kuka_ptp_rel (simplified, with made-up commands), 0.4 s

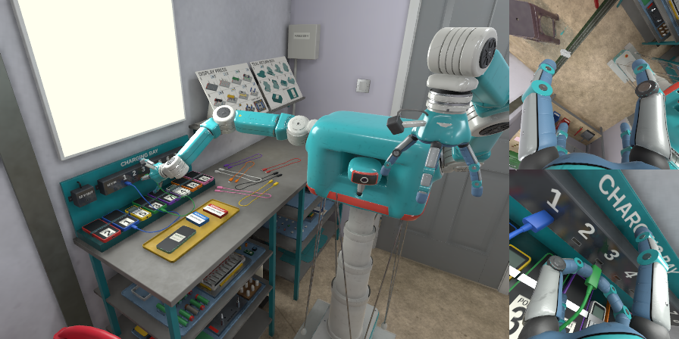R joints 53 92 -81 79 -146 75 26, 384 -820 157, 1 -91 -41, -100 0 -1, 11, tips 0 -13 111, 76 0 122, 0 12 111, -75 0 122. L joints 127 35 -104 29 -52 114 -70, 538 219 487, 0 -1 -100, 0 -100 1, 126, tips 0 73 123, 73 0 123, 0 -73 123, -73 0 123. Torso joints 510. Base. Camera 1117 241 741, -75 -51 -42, -56 83 -2

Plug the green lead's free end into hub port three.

R: PTP_REL {A1 -0.39, A2 -0.46, A3 -0.05, A4 -2.29, A5 -0.13, A6 -1.74, A7 -0.54}
R: GRIP(0.0)
L: PTP_REL {A1 -0.06, A2 -0.27, A3 -0.02, A4 -0.44, A5 -0.04, A6 0.12, A7 -0.15}
